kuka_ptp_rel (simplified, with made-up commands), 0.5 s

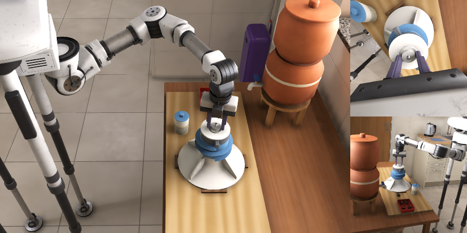R joints -22 104 87 99 76 92 -138, 687 -247 228, -1 0 -100, 87 -50 -1, 36. Torso joints 627. Camera 326 -967 1078, 20 67 -72, 96 -29 1

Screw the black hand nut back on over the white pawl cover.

PTP_REL {A1 -0.30, A2 1.28, A3 -1.41, A4 -0.80, A5 -1.44, A6 1.36, A7 0.67}
GRIP(44.7)
